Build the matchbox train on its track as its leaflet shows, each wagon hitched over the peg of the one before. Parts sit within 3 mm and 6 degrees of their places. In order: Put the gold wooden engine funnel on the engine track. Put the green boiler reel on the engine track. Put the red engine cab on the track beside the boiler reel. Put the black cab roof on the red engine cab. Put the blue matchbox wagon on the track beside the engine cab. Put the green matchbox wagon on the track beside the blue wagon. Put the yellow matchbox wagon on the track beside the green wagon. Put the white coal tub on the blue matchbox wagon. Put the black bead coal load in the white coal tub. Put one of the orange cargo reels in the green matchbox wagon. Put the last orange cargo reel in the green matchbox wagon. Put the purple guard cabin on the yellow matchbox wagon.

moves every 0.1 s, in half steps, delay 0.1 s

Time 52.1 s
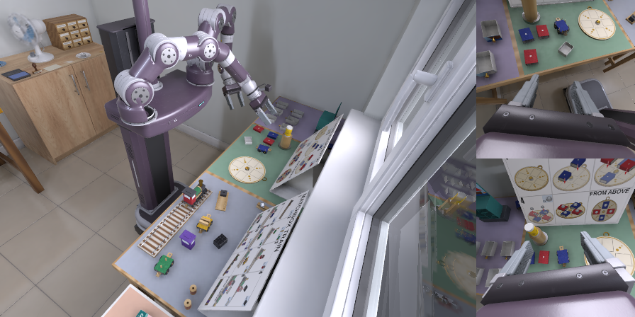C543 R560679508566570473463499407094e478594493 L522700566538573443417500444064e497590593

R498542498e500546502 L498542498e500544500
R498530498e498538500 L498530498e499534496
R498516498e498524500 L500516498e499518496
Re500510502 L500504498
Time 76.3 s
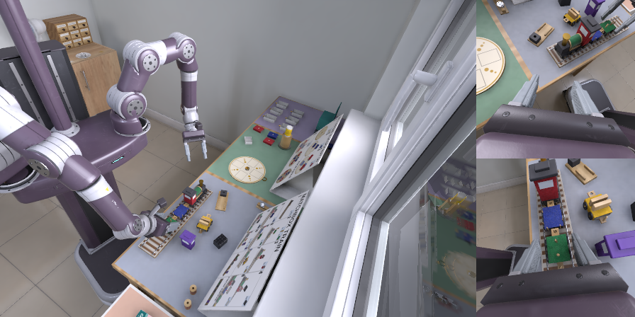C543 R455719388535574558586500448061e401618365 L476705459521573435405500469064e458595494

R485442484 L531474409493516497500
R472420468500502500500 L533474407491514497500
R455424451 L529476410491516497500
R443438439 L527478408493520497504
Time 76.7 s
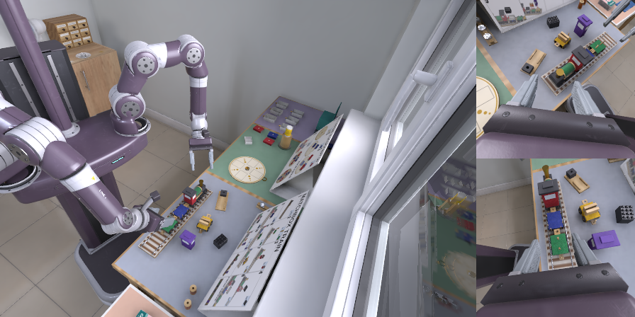C543 R451705383536574557585500447061e395607364 L483700439513570430402499481067e467591478

R437450430502500500500e465450463 L525482407496522499500e515498459
R435460426 L520488405498522498503
R432468424500500502500 L514494402502526500500
R430474423 L506500404506530499500
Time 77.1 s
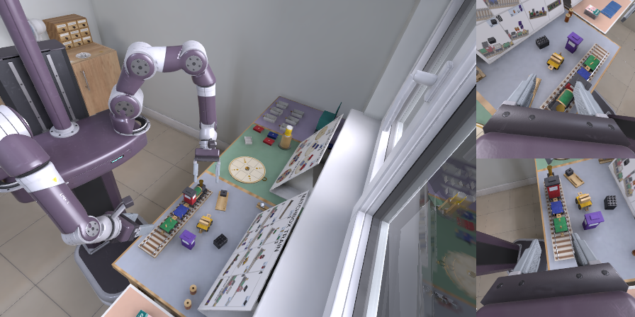C543 R437694368537573558584499446061e386595357 L488697418501569428400499498074e473590460

R430478421500500502500 L498510407508530497500
R427482419500502502500 L492522408508530497500
R426490421 L487536415508530497500
R430500425 L486548429508528497500
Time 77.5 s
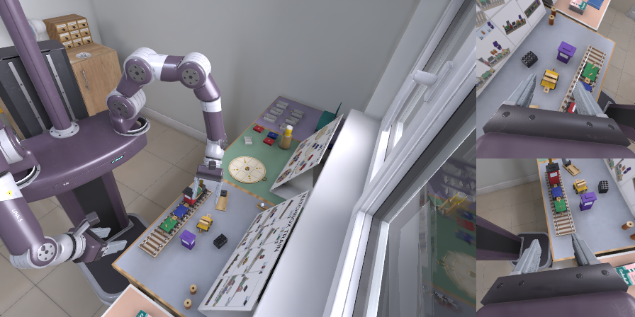C543 R422690351538573557584500445061e377591350 L488701397485574434402500522074e476592441

R448510444500500502500 L494550454506522497500
R470514467 L506546479502514498500
R486510488 L509530494
R494504499 L507512503500502500500
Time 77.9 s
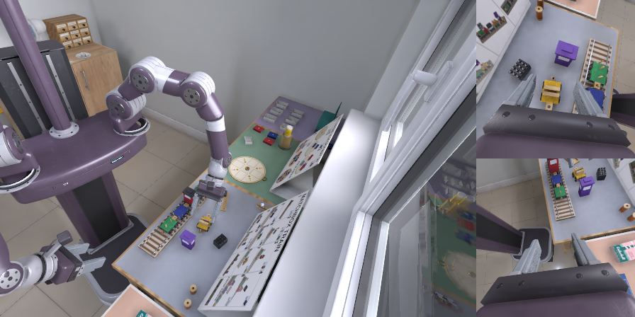C543 R413692340538572558583501445061e372593342 L488711388477576440407500536074e479602430

L503502504
hold
hold
hold
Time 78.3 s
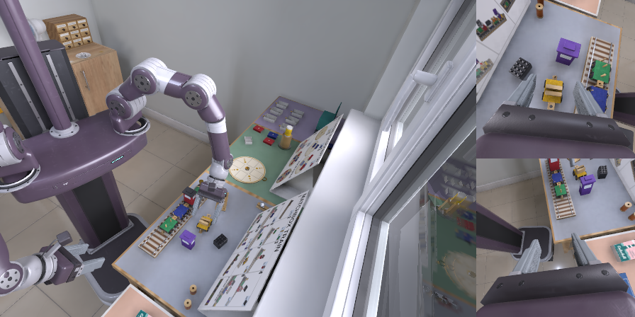C543 R412692340537573557583501445061e371594342 L488712388476576440407499536074e480604430

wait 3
R500498502 L496498501
hold
R498498502
hold
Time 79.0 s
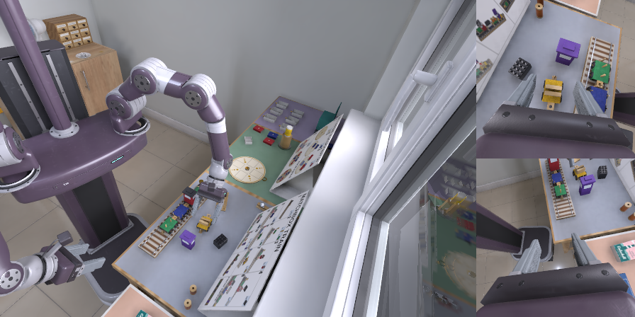C543 R412692340537573557583501445061e372594342 L488712388476576440407500536074e480604430

hold
L498510500500498498494
L498522502500498498489
L498528502500500500500
L500530502
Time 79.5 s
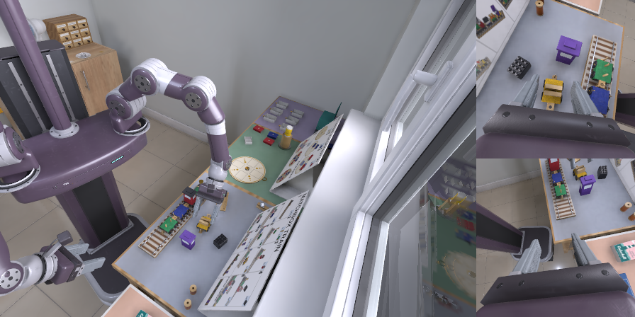C543 R412692340537573557583501445061e372593342 L488715388477576440407500536063e481606430

L498530502
L498526502500500498497
L498520500
L498516500
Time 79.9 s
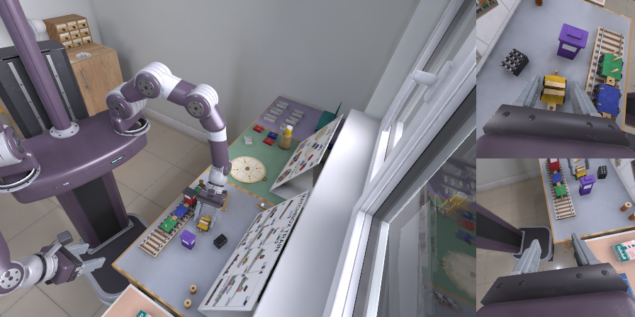C543 R412692340537573557583501445061e372593342 L488722388477576440407500536060e482612430

hold
hold
hold
L498500500500500500482
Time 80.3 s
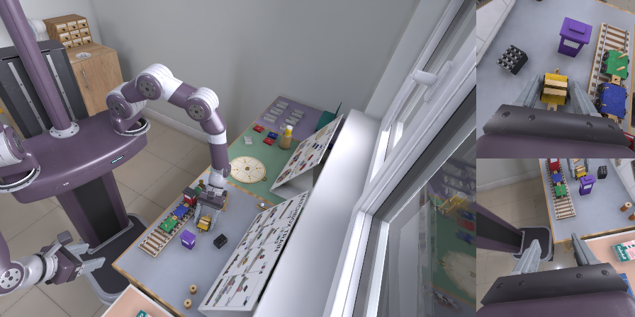C543 R412692340537573557583501445061e372593342 L488724388477576440407500536060e483614429

hold
hold
hold
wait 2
L498492502
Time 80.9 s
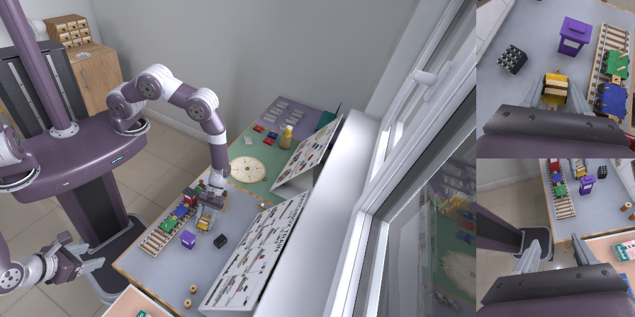C543 R412692340537573557583501445061e372593342 L488724388477576440407500536047e483615429

L498484502
L497466507498502500500
L493446509496504503500
L475428508491510506500
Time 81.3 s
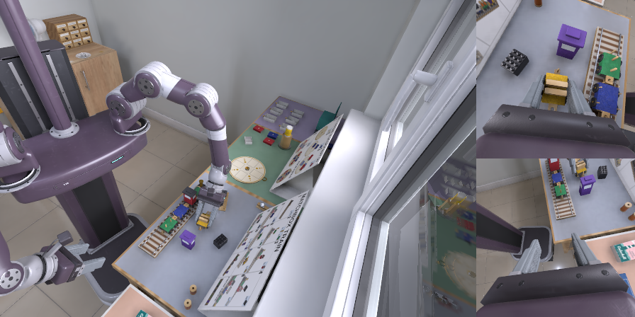C543 R413692340537573557583501445061e372593342 L488719389476576439407501537047e482611430

L453418500487518506500
L433434479491522506500
L422458457497522505500
L421482440504516499500
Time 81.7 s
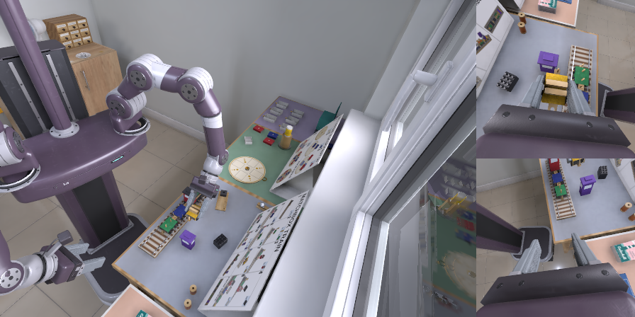C543 R412692341537573557583501445061e372593342 L477704387466571438412500548047e477599431

L423496432509512494500
L428502433511506492500
L431506439511498492500
L434518457
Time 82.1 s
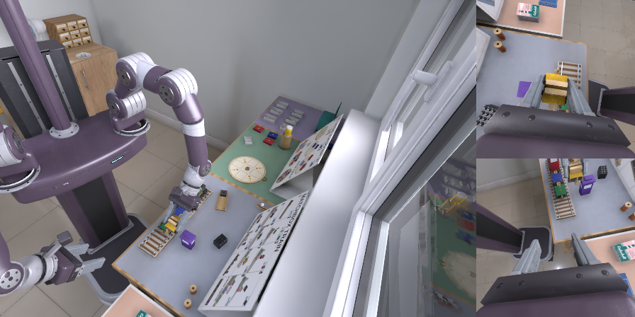C543 R412692340537573557583501445061e372593342 L461704372466577446416500554047e467594416

L439528474500496500500
L450538492498496502500
L462542504496496503500
L473540509
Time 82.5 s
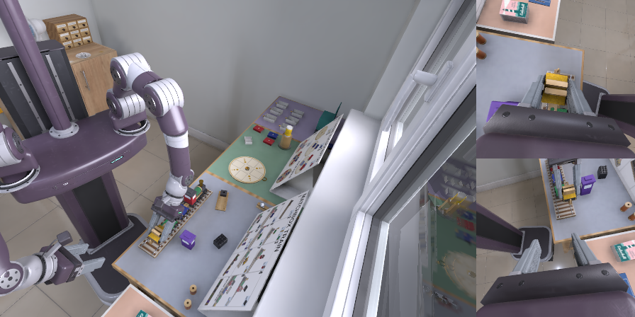C543 R412692340537573557583501445061e372593342 L448711367467577446414499552047e459598408

L481532507498500500500
L487520506
L492510503
L496504503
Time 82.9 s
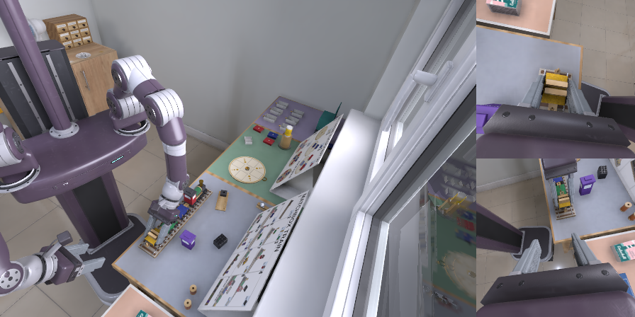C543 R412692340537573557583501445061e372593342 L445717368467577445414500551047e458605407

hold
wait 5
L500500502
L500504502
L500506502498498500500
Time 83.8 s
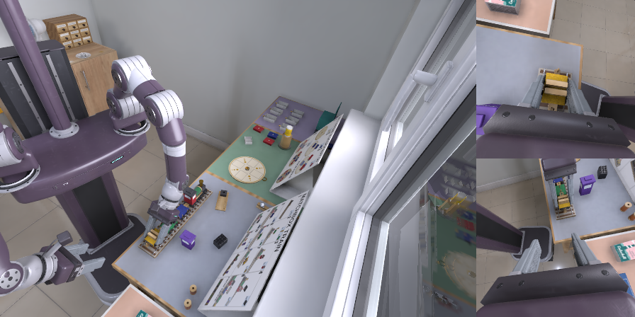C543 R412692340537573557583501445061e372593342 L445718368467577445414499551047e458606406

L500506502
L500506502
L498508502
L498508502
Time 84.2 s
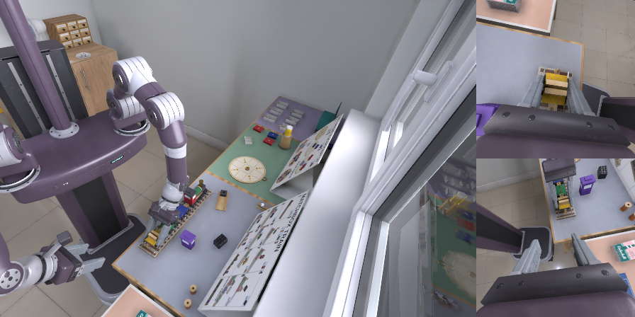C543 R412692340537573557583501445061e372593342 L445720368467576444414500550047e459608406

L498508502
hold
L500502500
hold
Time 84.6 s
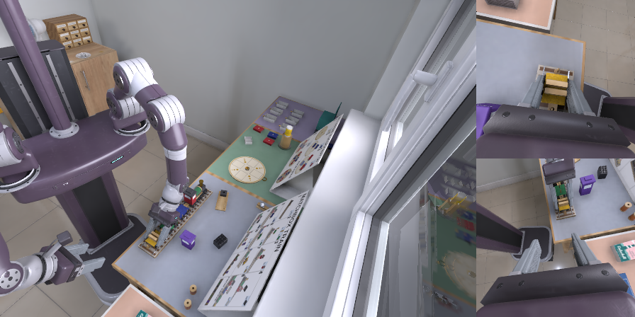C543 R412692340537573557583501445061e372593342 L445722369467576444414500550047e459610406

hold
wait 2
L500498500
hold
hold
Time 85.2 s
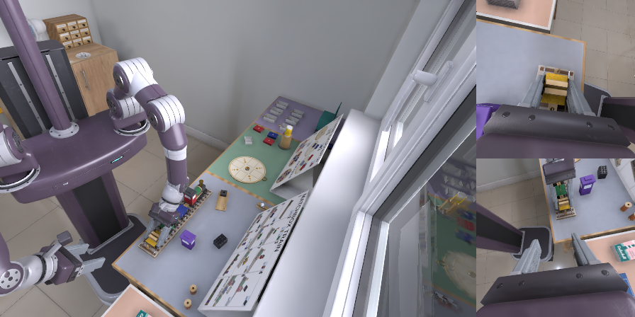C543 R412692340537573557583501445061e372594342 L445722368467576444414500550047e459610406

L498498502
L498498502500500500516
hold
hold
hold
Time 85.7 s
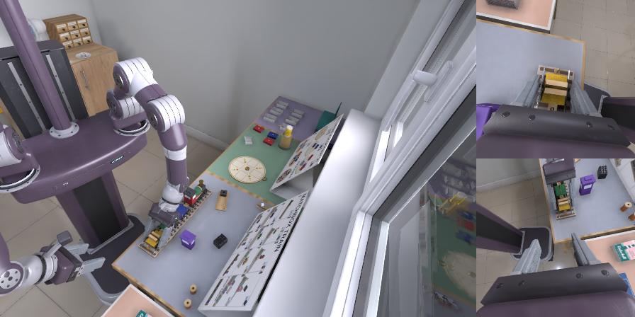C543 R412692340537573557583501445061e372593342 L445722369467576444414500550063e459610406

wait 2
L498496502
L498490502
L500480500
R501498504 L500472500
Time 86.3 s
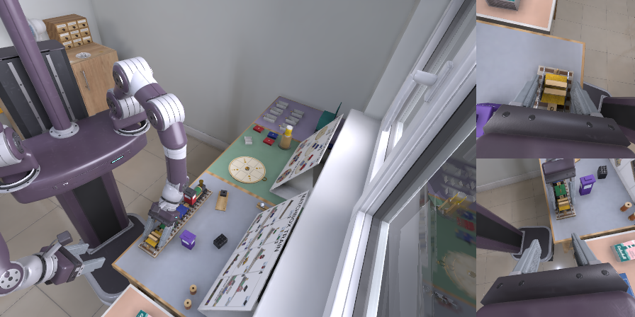C543 R412692340537573557583501445061e372593342 L445720369467576444414500550063e459609406

R507492515 L498468502
R517484530500498500500 L495466505
R534484557500494500500e515492538 L477452522496494501500
R548486581500492500500 L463440543494488503500
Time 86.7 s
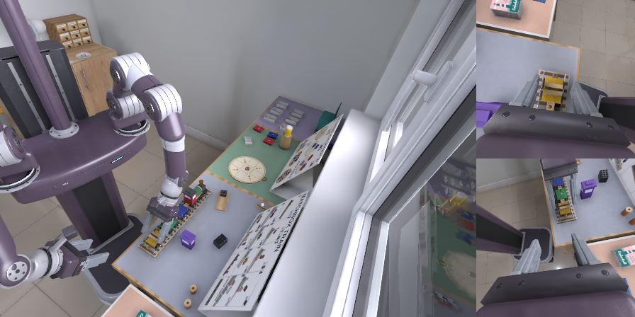C543 R416690345536573558584501446061e372592344 L444713369468576444413500550063e457602408

R552490591500490498500 L480436562493486505500
R554494592500490498500 L507438576489486506500
R556498590502490500500 L530450582489488506500
R556498590502490500500 L543460586491492506500
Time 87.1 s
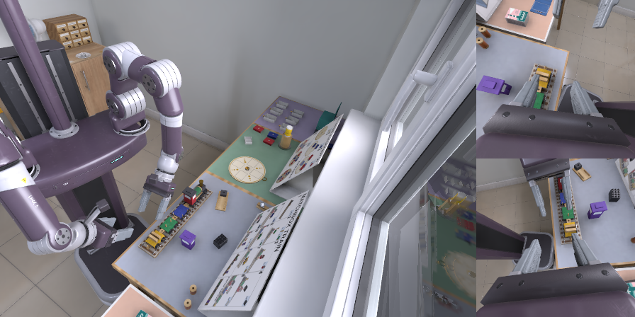C543 R427689364532574560588501453061e378590355 L442699384472571435408501540063e455591421

R556500590502490498500 L549468587494492503500
R554502590502492498500 L552474589498490502500
R554502590502492498500 L552480589502488500500
R554502590502490498500 L552484593506484499500
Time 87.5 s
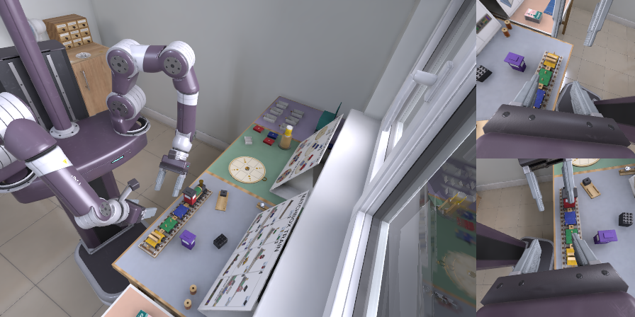C543 R440690384527574562591501459061e386591363 L454692404477568431405500532063e463585442

R554504588500490498500 L551488595510478498500
R554506588502492498500 L547492597512474498500
R554506588502492498500 L541496598512470498500
R554506588502490498503 L537498599510466500500
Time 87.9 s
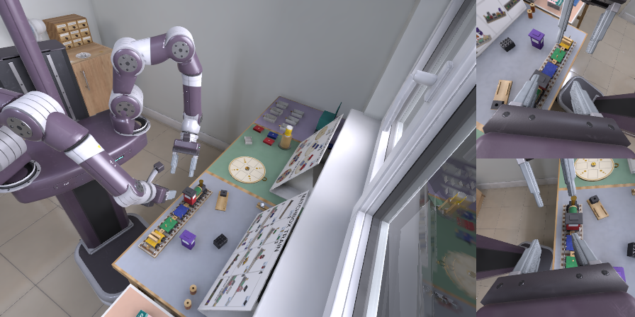C543 R453692404522573564594501467061e396595372 L465690425490573432401500515063e462580460

R553508586500490498500 L531500596506464501500
R553512586500492498500 L525502597504462499500
R553514586502492498500 L517504599502464500500
R553514586502490498500 L507506600500464500500
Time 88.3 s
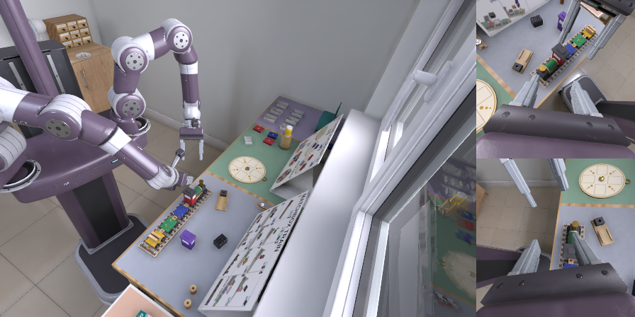C543 R465694423517574565597501474064e406601382 L472690447509575434401500487063e457579476

R553516586502492498500 L499506604498466500500
R551522587502492498500 L491506601496470499500
R551530583502492498500 L489502577498482498500
R547534575500492498500 L490498548500492500500
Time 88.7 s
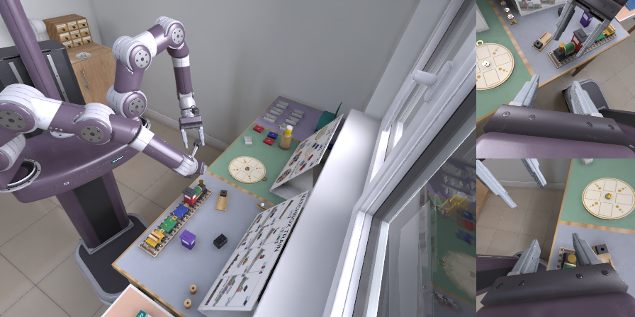C543 R477699442511574567598501482064e416613392 L471691468525573436407500464063e448582492

R533536551500494498500 L494498523
R519532525502498498500
R507516507
R500504500
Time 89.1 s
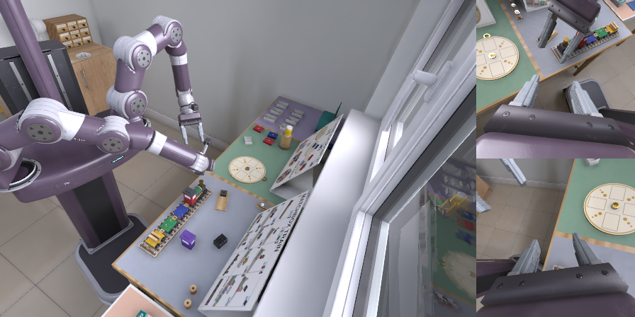C543 R484706452508574567599501486064e422627398 L471691473526573437408500462063e445583495

hold
hold
hold
hold
R499498496 L500498498
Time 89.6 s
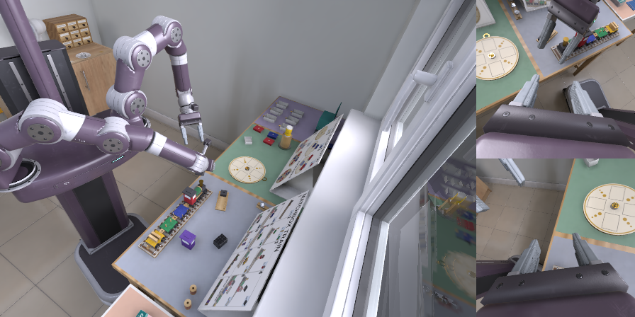C543 R484707452509573567599500486064e422627399 L471691473526573437407500462063e445583495

L499498496
hold
hold
hold
B500502501
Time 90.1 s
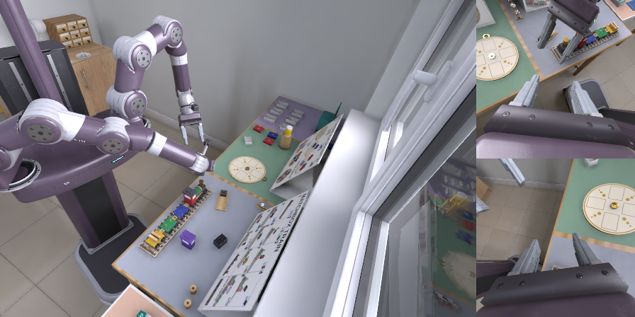C543 R484707452509573567599500486064e422627398 L471691473526573437407500462063e446583495

B502509503
B504518506
B505528510
B506537513
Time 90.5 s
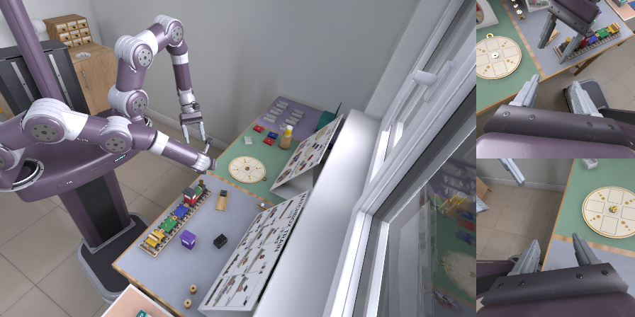C543 R486706455509573567599500487064e425628401 L473691476527573437408501461063e448583498

B508544516
B509550518
B509555520
B509558521
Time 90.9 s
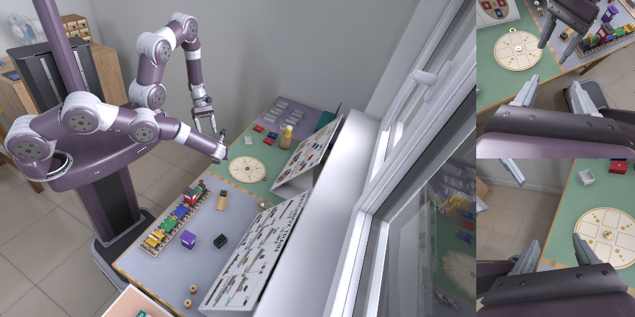C543 R501707472506573568600500491064e442628416 L486691493530573439410500457063e460583513

R498498498 B510560522
B510560522
B510559521
B510556520
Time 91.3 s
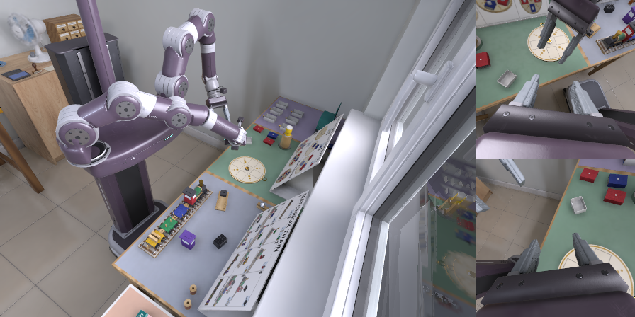C543 R518707498501574568600500498064e463627437 L503691517534573441413500451063e475583536

L498498498 B509551519
B508545516
B506537513
B505530511
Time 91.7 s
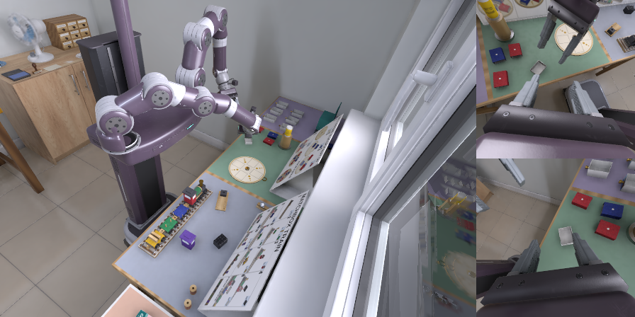C543 R533707520497574568600501504064e481627456 L516691539537573442416500446063e487583555

B504520508
B502511504
hold
hold
